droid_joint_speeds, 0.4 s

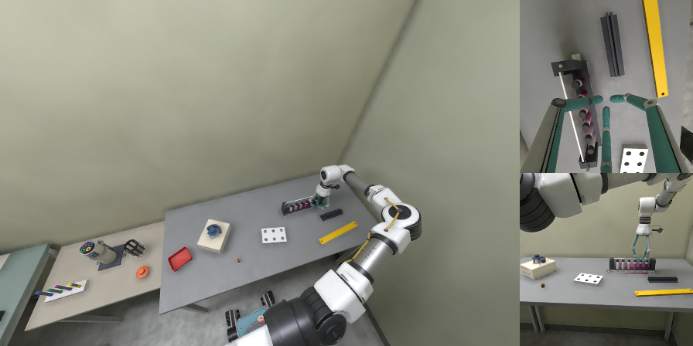R joints -35 112 10 78 -66 70 34, 467 -570 111, -4 1 -100, -74 67 3, 16, tips 0 -14 199, 13 8 199, -12 7 199. Torso joints 388. Base. Camera 66 -40 1061, 62 -23 -75, -36 -93 0

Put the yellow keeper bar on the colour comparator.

[1.07, -0.54, -0.55, 0.18, -0.61, 0.40, -0.52, 0.91, 0.000, 0.000, 0.000, 0.000, 0.000, 0.000, 0.000, 0.000, 0.000, 0.002, 0.000, 0.000, 0.000]
